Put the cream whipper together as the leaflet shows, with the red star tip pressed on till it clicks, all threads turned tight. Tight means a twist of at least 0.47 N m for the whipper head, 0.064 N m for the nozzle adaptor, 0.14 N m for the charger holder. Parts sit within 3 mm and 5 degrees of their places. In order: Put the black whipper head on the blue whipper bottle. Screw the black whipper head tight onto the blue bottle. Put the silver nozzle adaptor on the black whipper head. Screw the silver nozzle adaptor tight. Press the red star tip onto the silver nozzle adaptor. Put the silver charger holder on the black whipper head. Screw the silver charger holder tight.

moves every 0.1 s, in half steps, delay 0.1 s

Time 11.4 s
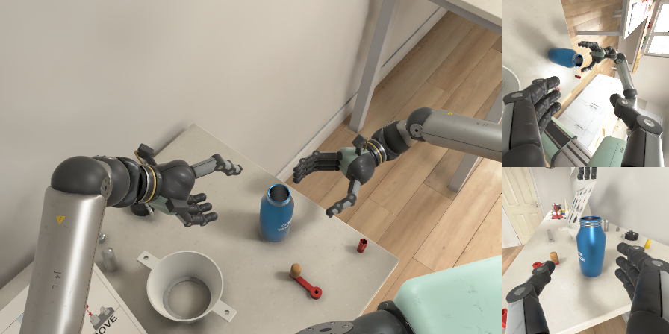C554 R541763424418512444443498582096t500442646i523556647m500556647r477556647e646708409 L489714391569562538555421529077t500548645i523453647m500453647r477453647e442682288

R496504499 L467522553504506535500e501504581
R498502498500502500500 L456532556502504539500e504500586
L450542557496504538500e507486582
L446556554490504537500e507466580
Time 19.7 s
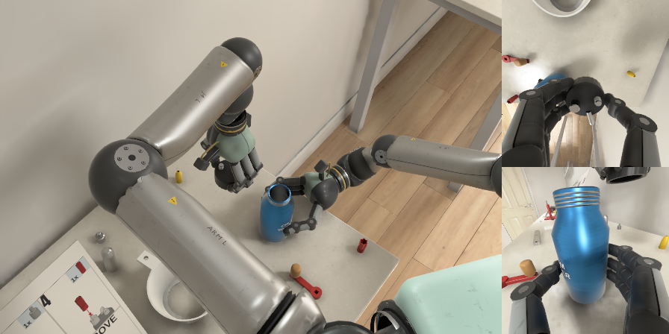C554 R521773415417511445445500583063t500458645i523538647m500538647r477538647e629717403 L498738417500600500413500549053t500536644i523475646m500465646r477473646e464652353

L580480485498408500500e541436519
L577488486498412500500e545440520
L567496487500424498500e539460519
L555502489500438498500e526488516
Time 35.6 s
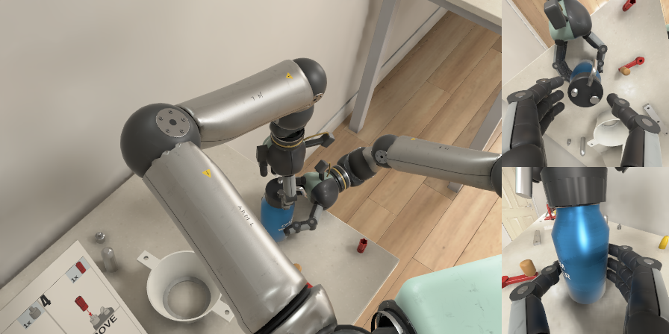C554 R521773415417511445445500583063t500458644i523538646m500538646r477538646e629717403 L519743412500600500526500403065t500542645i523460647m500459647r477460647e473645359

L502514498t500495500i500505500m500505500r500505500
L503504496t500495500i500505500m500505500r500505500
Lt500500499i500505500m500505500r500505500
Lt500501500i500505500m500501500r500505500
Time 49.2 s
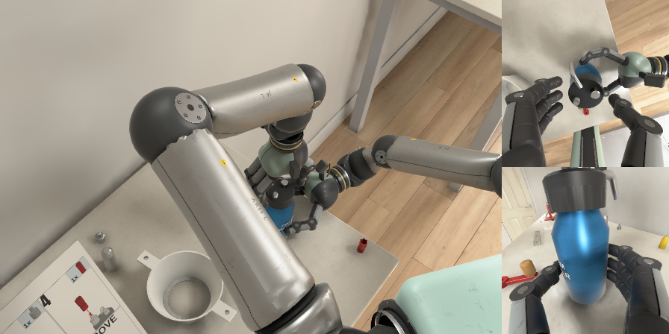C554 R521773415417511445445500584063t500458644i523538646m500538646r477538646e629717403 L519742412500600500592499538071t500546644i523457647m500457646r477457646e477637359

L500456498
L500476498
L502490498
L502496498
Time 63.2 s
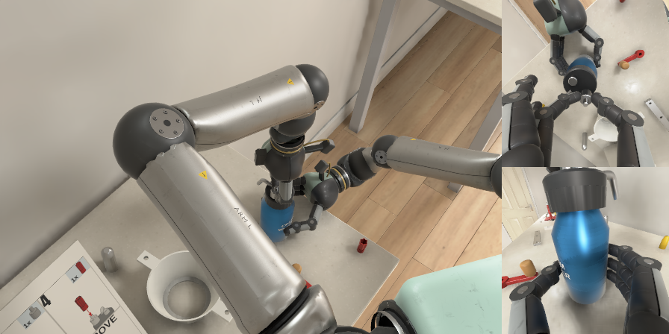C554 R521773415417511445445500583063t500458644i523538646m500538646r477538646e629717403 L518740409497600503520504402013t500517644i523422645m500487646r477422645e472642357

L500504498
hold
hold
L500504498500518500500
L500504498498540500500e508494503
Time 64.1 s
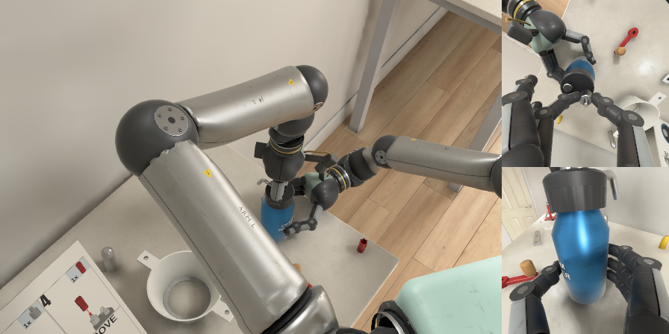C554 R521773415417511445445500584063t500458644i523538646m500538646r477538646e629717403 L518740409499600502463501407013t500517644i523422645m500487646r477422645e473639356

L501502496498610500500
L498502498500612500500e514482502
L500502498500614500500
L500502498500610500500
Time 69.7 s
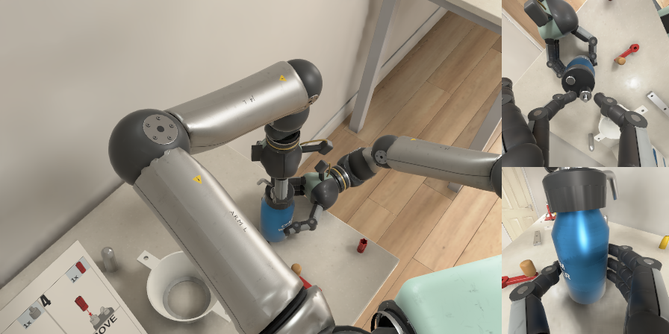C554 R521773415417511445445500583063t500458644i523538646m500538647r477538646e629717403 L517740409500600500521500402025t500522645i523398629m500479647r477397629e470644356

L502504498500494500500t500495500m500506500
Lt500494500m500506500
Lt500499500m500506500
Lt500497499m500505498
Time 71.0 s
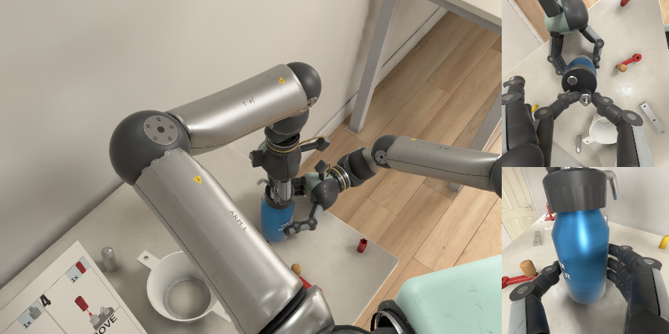C554 R521773415417511445445500583063t500458644i523538646m500538646r477538646e629717403 L517741409500600500526500403013t500517645i523410638m500486647r477410639e470645357

Li500507504r500503502
Li500507504
Li500507503r500502501
L502496498500510500500r500501500
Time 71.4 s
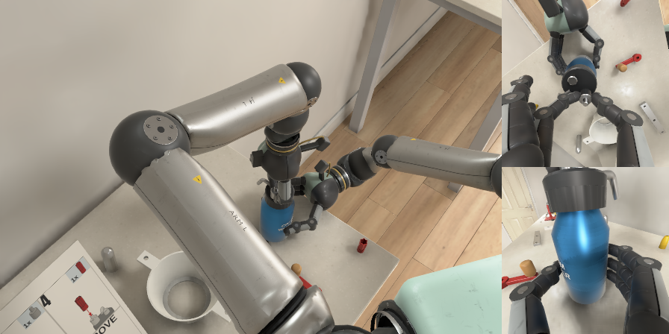C554 R521773415417511445445500583063t500458644i523538646m500538646r477538646e629717403 L517741409500600500526500403013t500517645i523418643m500486647r477414642e470645357

L502496498500526500500
L502496498502554500500r500502501
L502496498502582500500r500504502e508484501
L502496498500602500500
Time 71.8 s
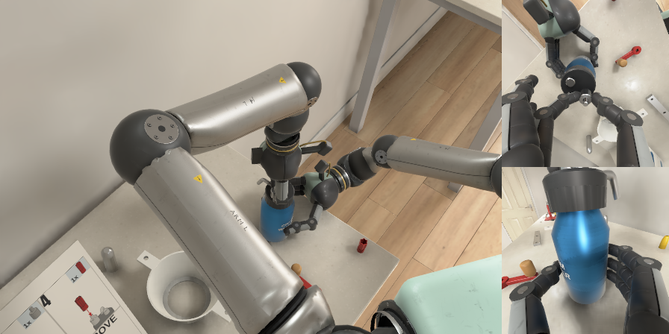C554 R521773415417510445445500583063t500458644i523538646m500538646r477538646e629717403 L517741409500600500505500400013t500517645i523423645m500486647r477415642e470644357

L502496498500608500500
L502496498502610500500m500524488r500502501e512480500
L503496496502610500500
L505494497502612500500
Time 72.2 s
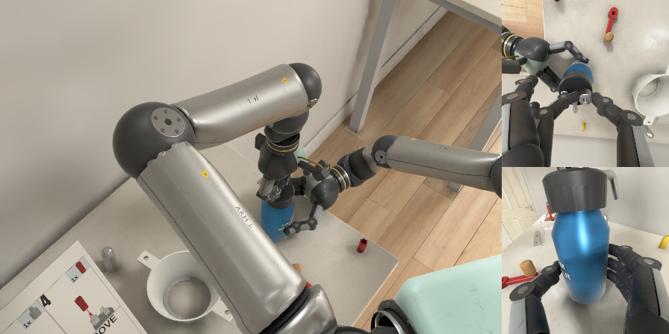C554 R521773415417510445445500583063t500458644i523538646m500538646r477538646e629717403 L517741409500600500433500425013t500517645i523423645m500486647r477419644e472640356

L502496498502610500500e516478503
L502496498500610500500
L503496496500610500500
L503496496502608500500
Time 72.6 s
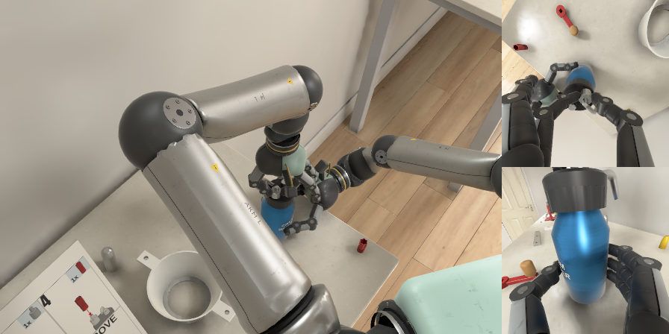C554 R521773415417510445445500583063t500458644i523538646m500538646r477538646e629717403 L517741409500600500400500499013t500517645i523423645m500486647r477420644e475635356

L501496496502612500500e506494501
L500496498502610500500
L500496498502610500500e501504504
L503496496502610500500
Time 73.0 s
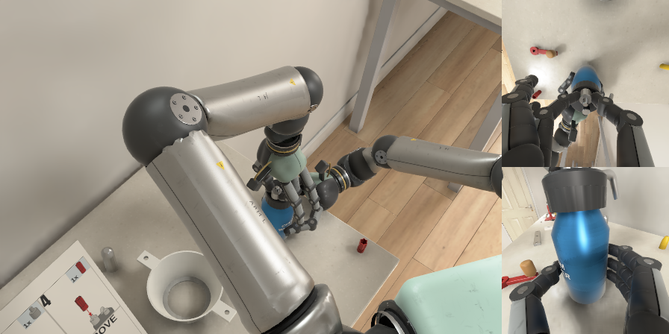C554 R521773415417510445445500583063t500458644i523538646m500538646r477538646e629717403 L517741409500600500439500579013t500517645i523423645m500486647r477420644e476633356

L501496496500610502500e503502505
L501494496500610502500e501506504
L502496498500610500500
L502496498502608500500e502500502
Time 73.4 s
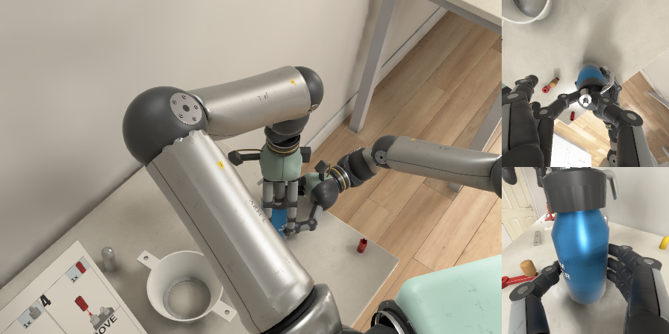C554 R521773415417510445445500583063t500458644i523538646m500538646r477538646e629717403 L517741408500600499507501600013t500517645i523423645m500486647r477420644e476634356

L502494498502610500500
L500496498500612500500e502500502
L500494498502612500500e500506502
L502494498502610500500
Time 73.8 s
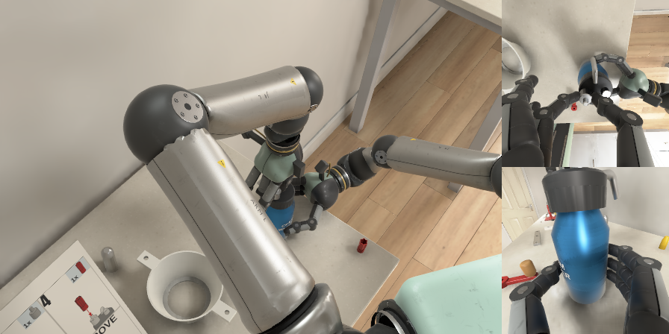C554 R521773415417510445445500583063t500458644i523538646m500538646r477538646e629717403 L517741409500600500578500563013t500517645i523423645m500486647r477420644e476633356

L502494498502608500500e502504502
L502494498500608500500
L500496498500610500500
L502494498502596500500t500492497m500513495
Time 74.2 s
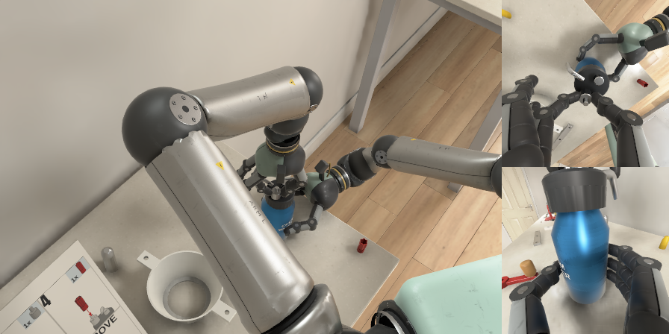C554 R521773415417510445445500583063t500458644i523538646m500538646r477538646e629717403 L517741409500600500599500487013t500517645i523423645m500486647r477420644e476633356

L503494496502572500500t500501500m500501500
L503492496500542500500m500499500
L503490496500514500500t500501500
L502486498500480500500m500500499
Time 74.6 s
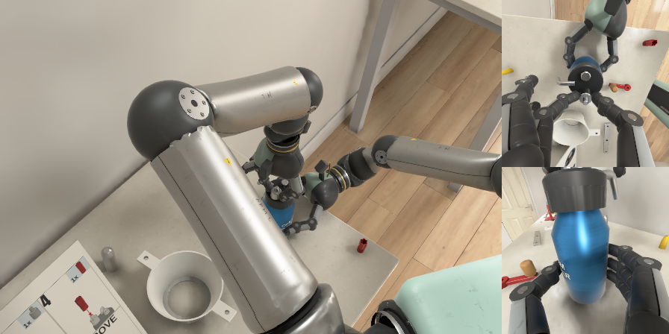C554 R521773415417510445445500583063t500458644i523538646m500538647r477538646e629717403 L517740409500600500577500437017t500518645i523423645m500484648r477420644e478630355

L502484498500444500500t500501500i500498499m500500499r500499499
L503488496500416500500t500505500i500497499m500496499r500497499
L501494496498400500500i500486493m500495500r500488493
L500498498498392500500t500503500i500483491r500486492
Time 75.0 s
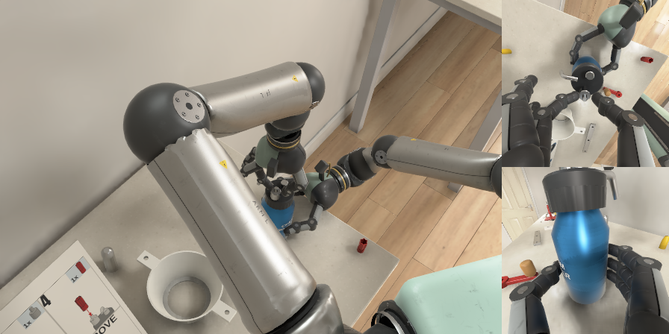C554 R521773415417511445445500583063t500458644i523538646m500538647r477538646e629717403 L517738409500600501595500468019t500520645i523421644m500483647r477419644e476631355

L500498498500390500500i500484490r500485490e495518507
L500498498500392500500i500489492
L502498498500390500500i500495496r500494495
L500500498498390500500i500494494r500496497
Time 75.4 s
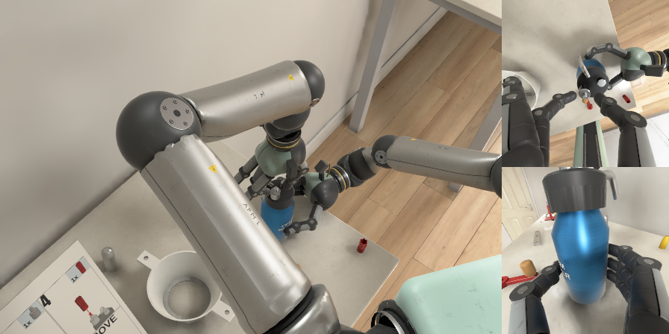C554 R521773415417511445445500583063t500458644i523538646m500538647r477538646e629717403 L517737409500600500589500546026t500523645i523403635m500479647r477403634e474635355

L500498498498390500500i500496496
L502498498498390500500i500496497r500496496e497518506
L502500498500392500500t500501500i500498498
L502500498500392500500i500496496e502500502
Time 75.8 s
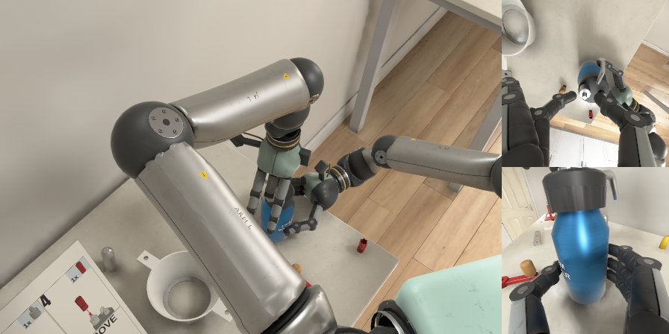C554 R521773415417511445445500583063t500458644i523538646m500538647r477538646e629717403 L517738409500600500516500599026t500523645i523400631m500479647r477399631e471641356

L501498496500390500500i500498498
L503496496498392500500e501506504
L502498498498392500500e505498505
L500498500500392500500e506496503
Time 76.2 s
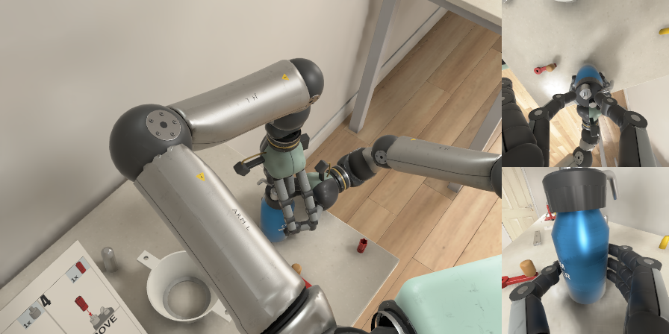C554 R521773415417511445445500583063t500458644i523538646m500538646r477538646e629717403 L517738408500600500447500585027t500523645i523397629m500479647r477398629e471641356

L500498498500388500500
L503500496500390500500e502502502
L500500498498390500500e504496503
L502502498498400500500t500496500m500504500
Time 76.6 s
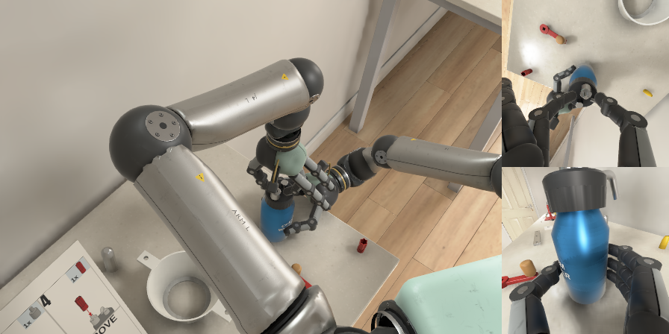C554 R521773415417511445445500583063t500458644i523538646m500538646r477538646e629717403 L517738409500600500402500519027t500523645i523397629m500479647r477397629e471641356

L502510498500420500500t500495500m500505500
L502514498500448500500t500495500m500505500
L502508498500476500500t500495500m500505500
L502504498500494500500t500499500m500505500
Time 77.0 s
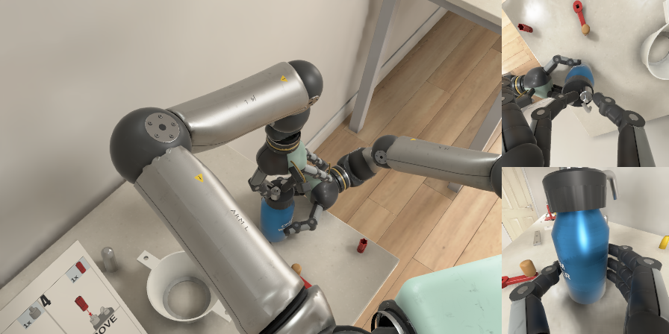C554 R521773415417511445445500583063t500458644i523538646m500538646r477538646e629717403 L517740409500600500408500460019t500520645i523397629m500483647r477397629e471644356

Lm500506500
Lt500493498i500502502m500508497r500501502
Lt500487495i500506505m500516492r500504504
Lt500482492m500523488r500506505
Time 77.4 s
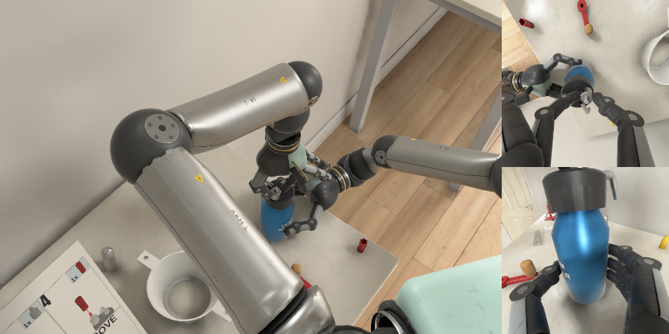C554 R521773415417511445445500583063t500458644i523538646m500538647r477538646e629717403 L517740409500600500410500457016t500520645i523397629m500486647r477397629e471644357

Li500506505m500522489r500508506
Lt500483493i500506505m500522489r500508506
Lt500486495i500506505m500519492r500505504
Lt500491497i500507505m500512495r500502501
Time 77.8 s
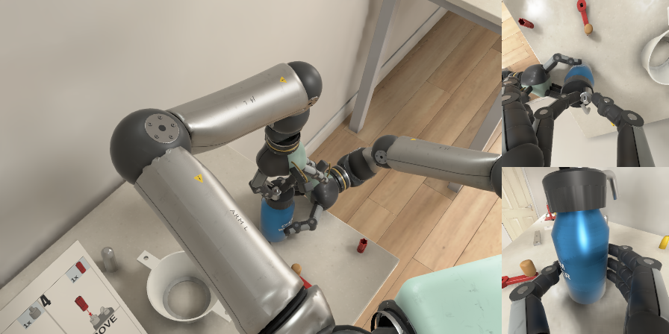C554 R521773415417511445445500583063t500458644i523538646m500538646r477538646e629717403 L517740409500600500410500457014t500518645i523404635m500486646r477409638e470644357

Lt500492497i500506504m500510496
hold
Li500504502r500504502
Li500504502r500506503
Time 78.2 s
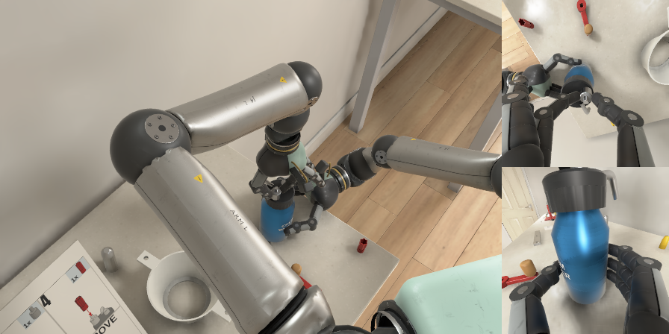C554 R521773415417511445445500583063t500458644i523538646m500538646r477538646e629717403 L517740409500600500409500457015t500518645i523412641m500486646r477412640e470644357

L503500496
Li500504502r500505503
Li500504502r500505502
L502500498500502500500t500489496i500504502m500514494
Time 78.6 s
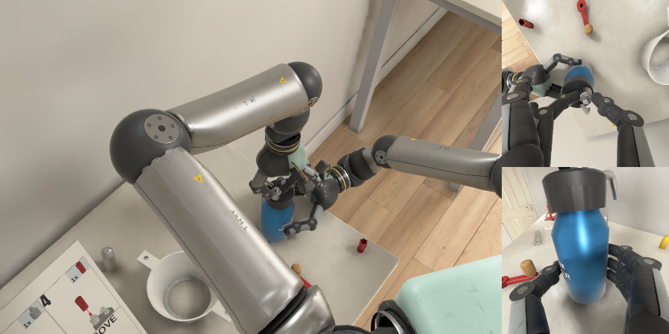C554 R521773415417511445445500583063t500458644i523538646m500538647r477538646e629717403 L517740409500600500410500457015t500518645i523417643m500486646r477419644e470644357

L502500498500518500500t500488496i500504502m500517493e508492503
L502500498500540500500t500486495m500519492r500502501
L503498496502570500500t500485494m500521490
L503498496502594500500t500483493i500502500m500523489
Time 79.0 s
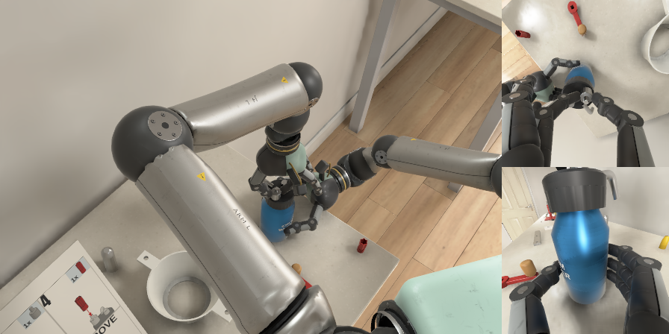C554 R521773415417511445445500583063t500458644i523538646m500538647r477538646e629717403 L517741409500600500403500478014t500518645i523421645m500486646r477422645e471643357

L503500496500604500500e512482502
L503498496500608500500i500501500
L503498496502612500500
L503498496502612500500e514480502
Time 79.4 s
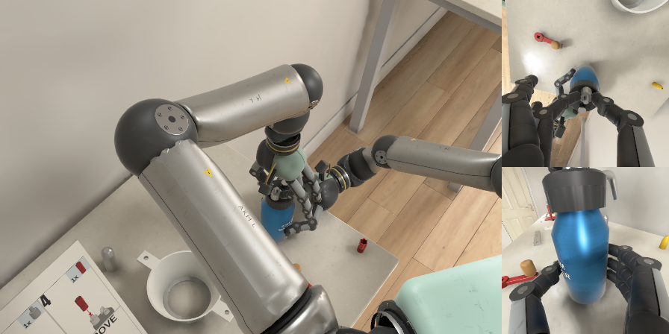C554 R521773415417511445445500583063t500458644i523538646m500538647r477538646e629717403 L517741408500600500415501553014t500518645i523422645m500486646r477423645e473639356

L501498496502610500500
L502498498502608500500
L502498498502608502500e518480503
L500498498500608502500e509496506
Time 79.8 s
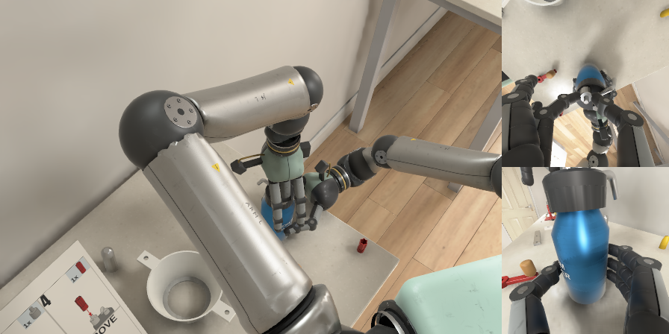C554 R521773415417511445445500583063t500458644i523538646m500538646r477538646e629717403 L517741408500600500491500600014t500518645i523422645m500486646r477423645e476634356

L500498498500610500500
Rt500534491m500481496r500481497 L500498500502610500500e500502502
L500498500502612500500e502502502
L500498498500610500500
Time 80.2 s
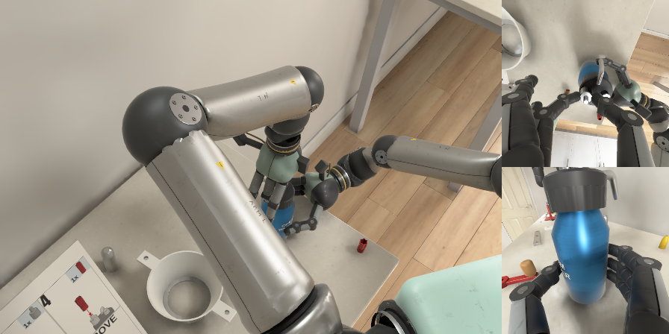C554 R521773415417511445445500584063t500458644i523538646m500538646r477538646e629717403 L517741408500600500567500574014t500517645i523422645m500486646r477423645e476634356

L502498498502610500500e502502502
L502498500502610500500
L502498498500610500500e499506504
L502498498500610500500
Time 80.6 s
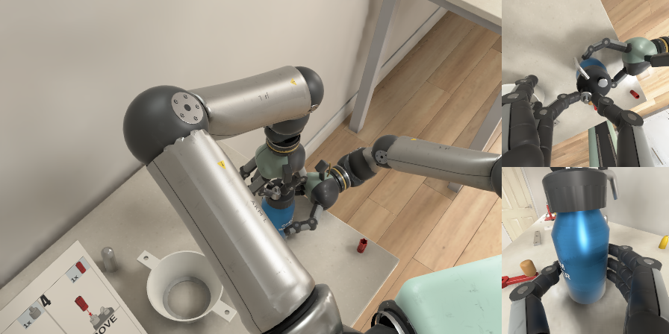C554 R521773415417511445445500584063t500458644i523538646m500538646r477538646e629717403 L517741408500600500599500511014t500517645i523422645m500486646r477423645e476633356

L502498498502606500500
L502498498502592500500t500488495m500518492
L502498498500564500500t500496499m500506498
L502496498500532500500t500501500m500500501
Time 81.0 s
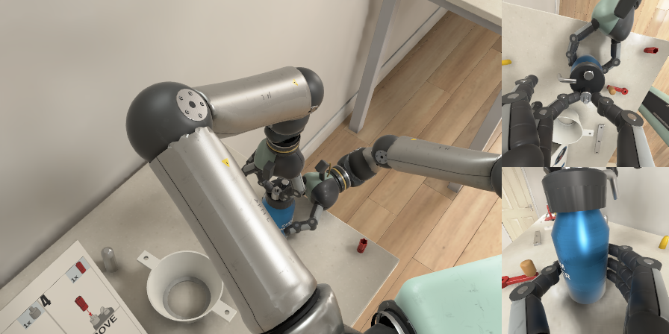C554 R521773415417510445445500583063t500458644i523538646m500538646r477538646e629717403 L517741409500600500580500439015t500517645i523422645m500485646r477423645e478631356

L502492498500500500500m500500499
L503486496500472500500t500501500m500500499
L503486496500440500500t500501500
L503490496500412500500t500503500m500498500
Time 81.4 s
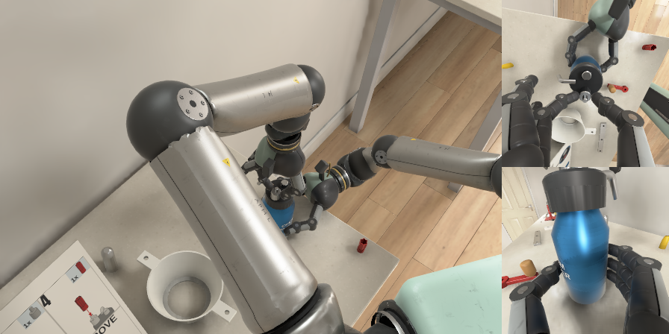C554 R521773415417511445445500583063t500458644i523538646m500538646r477538646e629717403 L517739409500600500586500448017t500519645i523422645m500483646r477423645e477630355

L500496498500396500500t500504500i500494497m500495500r500494497
L500498498500392498500i500487493r500486492
L500500498498392498500i500486492m500497500r500484490
L500498498498390500500i500487492r500487492
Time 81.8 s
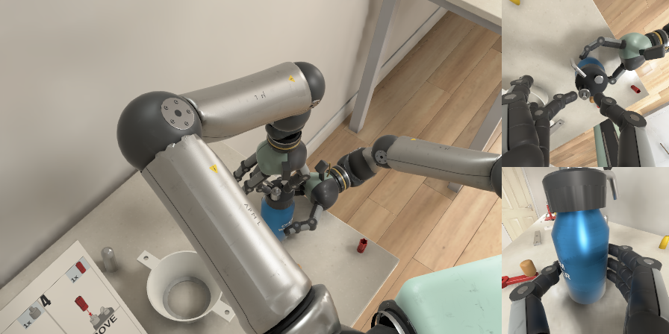C554 R521773415417511445445500583063t500458644i523538646m500538646r477538646e629717403 L517738408500600500597500523025t500522645i523414641m500480646r477414641e474635355

L500498498500390502500t500501500i500489493r500490493e497518508
L502498498500390500500i500491494r500493495
L502498498500390500500i500493495r500493495
L500500498498390500500r500495496
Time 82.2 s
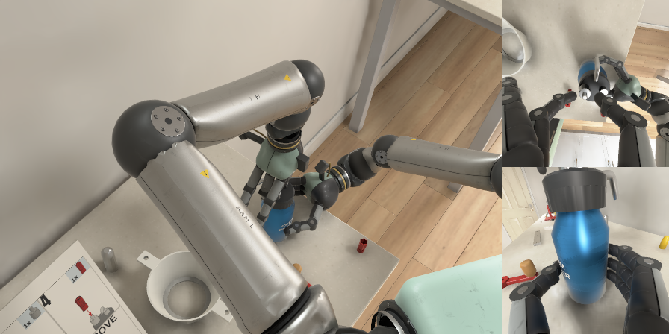C554 R521773415417511445445500583063t500458644i523538646m500538646r477538646e629717403 L517738409500600500549500587026t500523645i523400632m500479646r477402633e472639356

L502500498498392500500i500498498e503504505
L502498498500390500500i500498498e506490501
L502496498500392500500r500497497
L501498496500390500500i500497497r500496496e500504502
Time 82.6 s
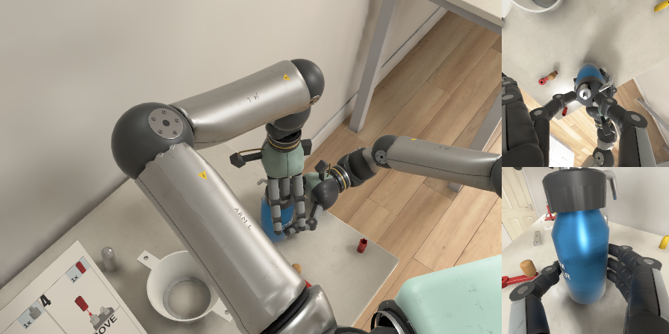C554 R521773415417511445445500583063t500458644i523538646m500538646r477538646e629717403 L517738409500600500470500595026t500523645i523400631m500479646r477401632e471641356

L501500496498390500500r500496496e504498503
L502498498500392500500
L502498498500390500500e503502505
L500502498498394500500e506496503
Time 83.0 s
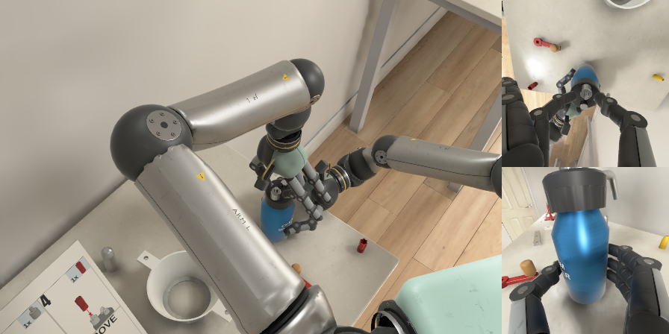C554 R521773415417511445445500583063t500458644i523538646m500538646r477538646e629717403 L517738409500600500410500543026t500523645i523400631m500479646r477401632e471641356

L502508498500414500500
L502514498500436500500
L502510498500464500500
L500506498
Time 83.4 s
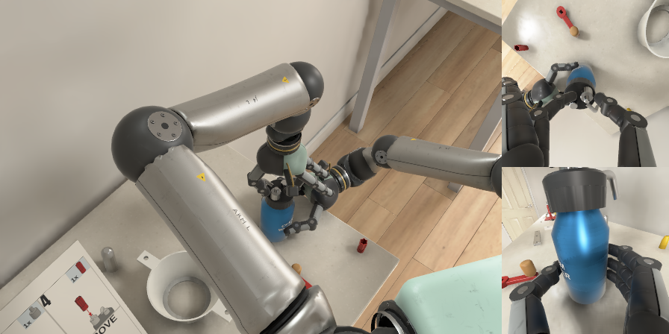C554 R521773415417511445445500583063t500458644i523538646m500538646r477538646e629717403 L517740409500600500401500486026t500523645i523400631m500479646r477401632e471643356

hold
hold
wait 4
Lt500498500i500498498m500501500r500496497
Lt500495500m500504500
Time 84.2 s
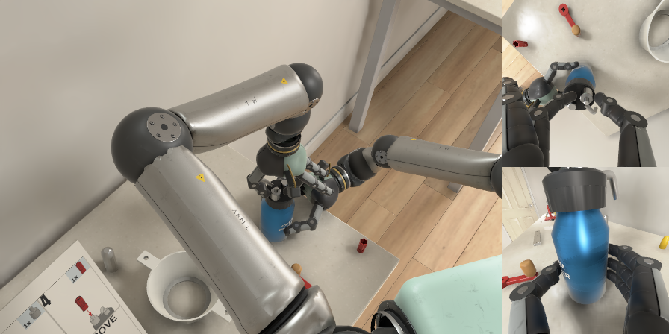C554 R521773415417511445445500583063t500458644i523538646m500538646r477538646e629717403 L517741409500600500401500484026t500523645i523400631m500479646r477401632e471644357

hold
Lt500495500m500504500
Lt500501500m500504500
L503498496t500501500m500504501
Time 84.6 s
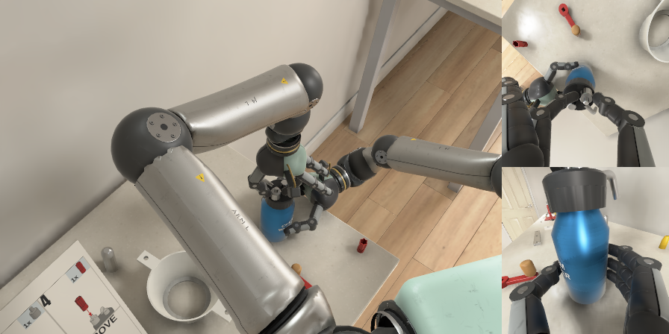C554 R521773415417511445445500583063t500458644i523538646m500538646r477538646e629717403 L517741409500600500401500484018t500519645i523400632m500483646r477397629e471644357

Lm500504500
Lt500494498m500507497r500501500
Lt500482493i500500499m500523488r500504503
Lt500471486i500503502m500536477r500506505
L500498498500504500500t500469484i500505504m500540473r500506505
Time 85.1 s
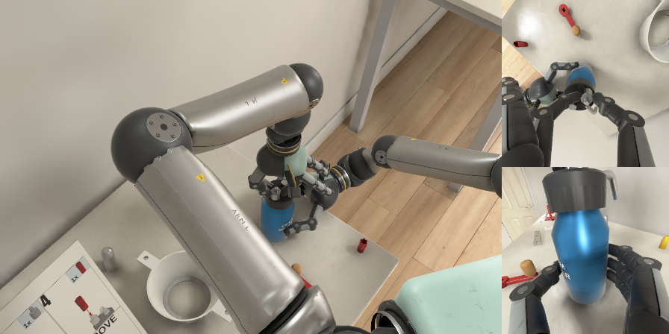C554 R521773415417511445445500583063t500458644i523538646m500538646r477538646e629717403 L517741408500600500401500484015t500519645i523401632m500487646r477399630e471644357

L502498498500522500500i500505504r500506505
L502498498500546500500i500503502m500540473r500506505e508488503
L502498498500576500500i500502502r500507504
L503498496502598500500i500502501r500507504
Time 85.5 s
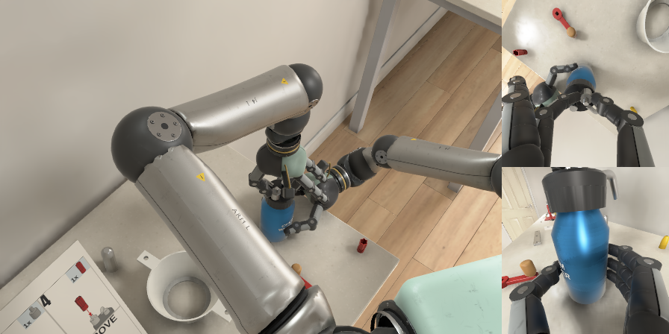C554 R521773415417511445445500583063t500458644i523538646m500538646r477538646e629717403 L517741408500600500400500509013t500517644i523409639m500487646r477407637e472642357

L503498496502608500500i500502501r500507504e510482500
L501498496500612500500r500507504
L502498498500610500500r500507504
L502498498502610500500r500507504e516478503
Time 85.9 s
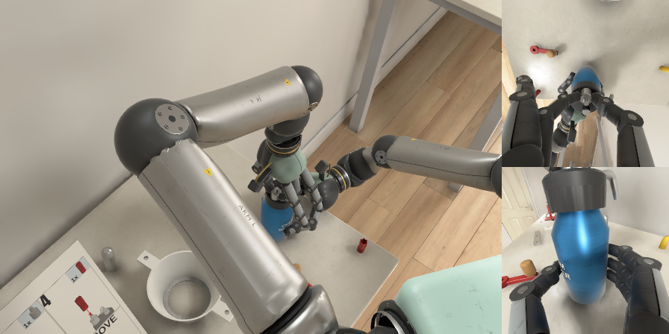C554 R521773415417511445445500583063t500458644i523538646m500538646r477538646e629717403 L517741408500600499437501578013t500517644i523415643m500487646r477416642e473638356

L502498498502608500500
L500498498502610500500
L500498498502608500500e506498503
L500498498502610500500
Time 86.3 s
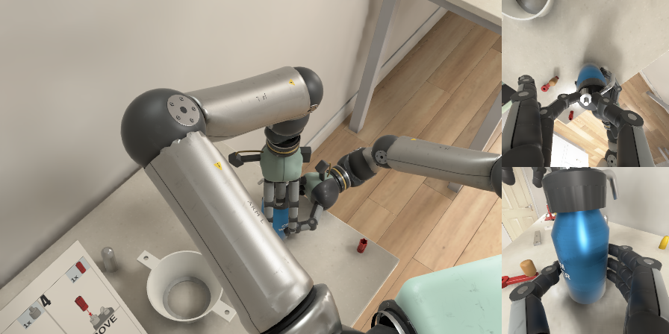C554 R521773415417510445445500583063t500458644i523538646m500538646r477538646e629717403 L517741408500600500504500600013t500517644i523416643m500487646r477421645e475634356

L502498498502612500500e508498503
L502498498502610500500e501506504
L502498498502610500500
L502498498502606500500e499508504
